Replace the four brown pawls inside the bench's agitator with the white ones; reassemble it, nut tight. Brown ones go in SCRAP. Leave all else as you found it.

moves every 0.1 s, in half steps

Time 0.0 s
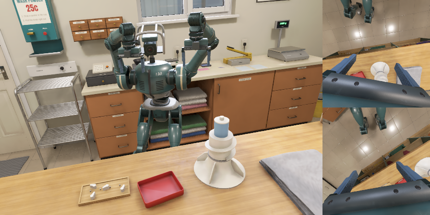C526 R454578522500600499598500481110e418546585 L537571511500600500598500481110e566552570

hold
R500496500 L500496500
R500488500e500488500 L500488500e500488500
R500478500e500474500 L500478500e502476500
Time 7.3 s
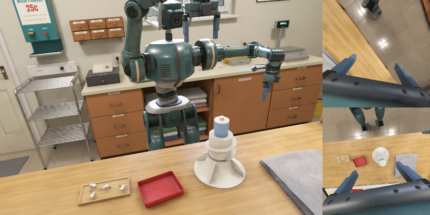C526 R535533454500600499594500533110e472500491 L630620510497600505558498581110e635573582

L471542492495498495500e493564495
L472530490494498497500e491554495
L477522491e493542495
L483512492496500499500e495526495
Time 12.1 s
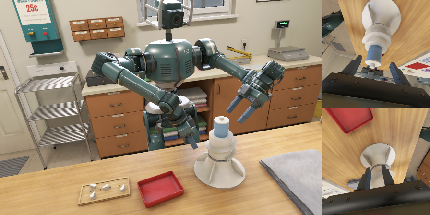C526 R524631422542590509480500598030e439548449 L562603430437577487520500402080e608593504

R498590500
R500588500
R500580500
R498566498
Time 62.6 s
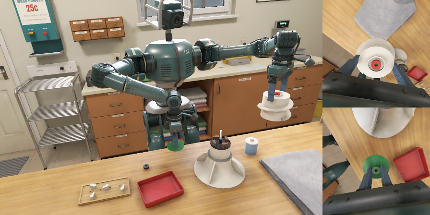C526 R505644443500600500508500400023e436559448 L607589441501600500425500434093e620556512

R492586501
R498580500
R500572500
R500550500
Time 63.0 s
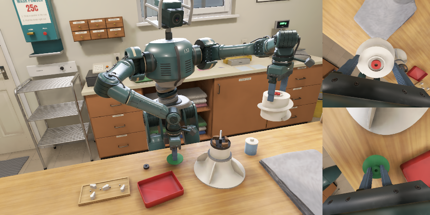C526 R504662444500600500508500400023e439569447 L607589441501600500425500434093e620555512

R498532500
R500522500
R500520500
R500512500
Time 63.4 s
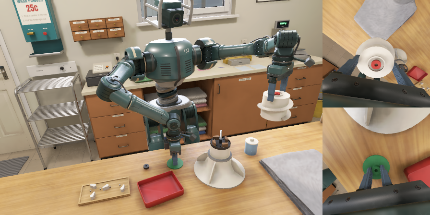C526 R504667444500600500508500400023e440572447 L607589441501600500425500434093e620555512

hold
hold
R498510500500500502517
hold
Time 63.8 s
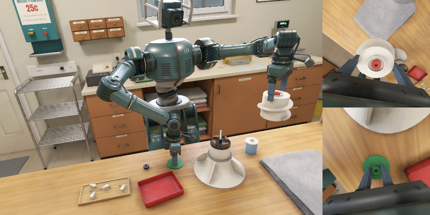C526 R504668444500600500508500400030e440572447 L607589441501600500425500434093e620555512

R500508500
hold
R498500500
R498470502
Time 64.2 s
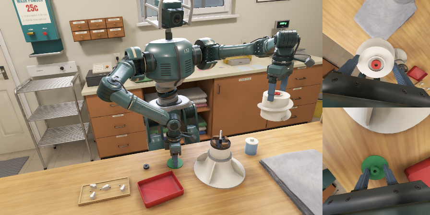C526 R504667444500600500508500400040e440572447 L607589441501600500425500434093e620555512

R500432500
R504402499
R506392499502498500496
R514390496502496500500
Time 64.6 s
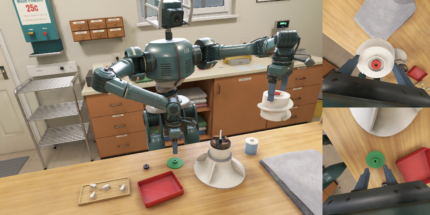C526 R505646443500600500509500400036e436563447 L607589441501600500425500434093e620555512

R521388493500496500500e501440506
R529392488500496500500e513440506
R538396485500494500500e523450505
R558410478502492500500
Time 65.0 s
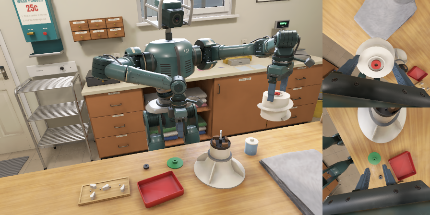C526 R512623440500600500513500401036e438551449 L607589441501600500425500434093e620555512

R575426470502492500500
R588450464500494500500
R598468460500494500500
R601482458500494500500
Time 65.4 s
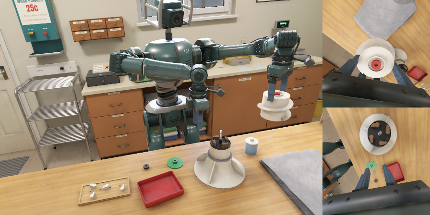C526 R532613432500600501518501402036e456548448 L607589441501600500425500434093e620555512

R598494460
R571518470498496498500
R538536483
R513528492
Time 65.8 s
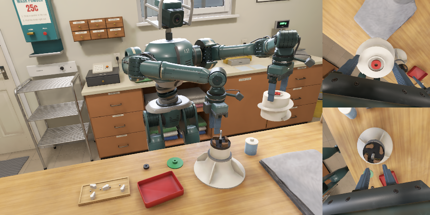C526 R545617427500600500520501402036e473553449 L607589441501600500425500434093e620555512

R504512497
hold
hold
R500524498500502500500
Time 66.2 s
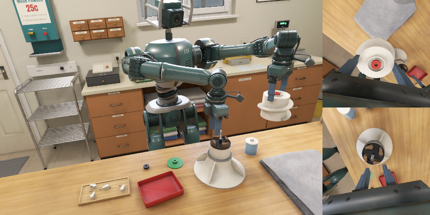C526 R545618427500600500520500402036e473553449 L607589441501600500425500434093e620555512

R499546496500506500500
R500552498500506500500
R502544498500504500500
R500536500500504500500
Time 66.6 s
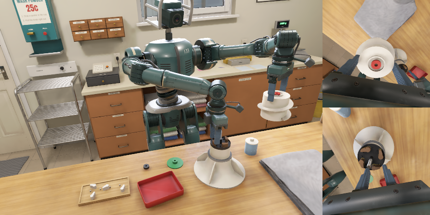C526 R545628427500600500516500401036e474559449 L607589441501600500425500434093e620555512

R500526500
R500514500
R500504500
hold
R500500500500500500497
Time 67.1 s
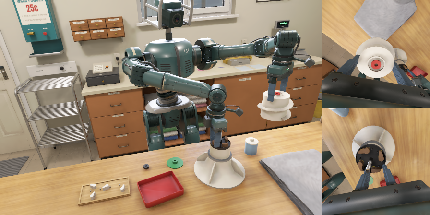C526 R545631427500600500515500401036e475560449 L607589441501600500425500434093e620555512

hold
R500500500500500500497
hold
R500500500500500500497
